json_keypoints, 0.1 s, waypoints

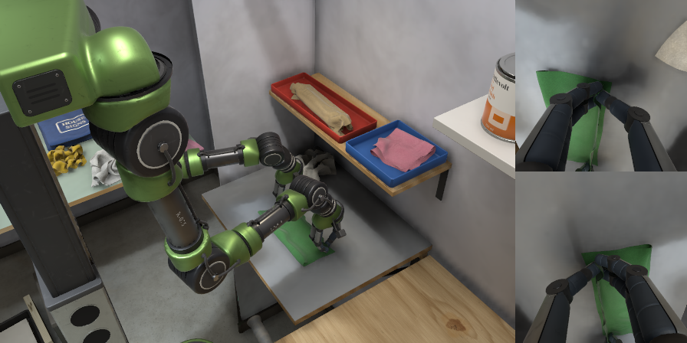R 520 -136 928, -9 0 -100, -99 6 9, 0, tips 0 -8 146, 12 0 146, -12 1 147. L 534 76 927, -8 0 -100, 100 1 -8, 0, tips 0 0 145, 12 -7 148, -12 -8 148. Base. Camera -50 -884 1997, 35 68 -64, 86 -50 -7
{"right": {"points": [530.4, -136.5, 1048.0, 530.1, -136.8, 927.6, 510.2, -135.5, 929.3], "thumb": [0.0, -7.7, 145.5], "index": [11.5, -0.1, 146.2], "middle": [-11.5, 1.2, 146.9]}, "left": {"points": [544.5, 76.0, 1046.4, 544.5, 76.0, 926.0, 524.5, 75.9, 927.7], "thumb": [0.0, 0.4, 144.8], "index": [11.5, -7.1, 148.2], "middle": [-11.5, -8.4, 147.9]}, "base": [0.0, 0.0, 0.000]}

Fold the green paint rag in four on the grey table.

{"right": {"points": [530.7, -135.4, 1044.3, 529.4, -136.0, 923.8, 509.5, -134.7, 925.7], "thumb": [0.0, 8.6, 137.2], "index": [11.5, -12.2, 140.0], "middle": [-11.5, -12.2, 140.1]}, "left": {"points": [543.3, 76.3, 1043.6, 544.3, 76.4, 923.2, 524.4, 76.3, 924.7], "thumb": [0.0, -14.2, 136.4], "index": [11.5, 9.7, 140.2], "middle": [-11.5, 8.1, 140.3]}, "base": [0.1, -0.1, 0.000]}
